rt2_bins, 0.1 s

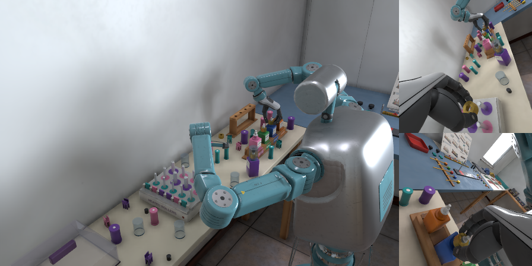R 477 -310 920, 0 0 -100, -92 -40 0, 24, tips 15 28 125, 24 68 126, 6 67 126. L 461 251 992, 0 0 -100, -60 80 0, 19, tips 16 -29 124, 24 -63 125, 7 -63 125. Base. Camera -221 1149 1784, 53 -68 -50, -79 -61 -2

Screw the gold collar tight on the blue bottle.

0 128 128 128 128 128 104 236 128 127 128 128 126 128 128 129 128 128 128 128 128 128 128 243 128 128 128 128 128 128 128 128 128 128 128 128
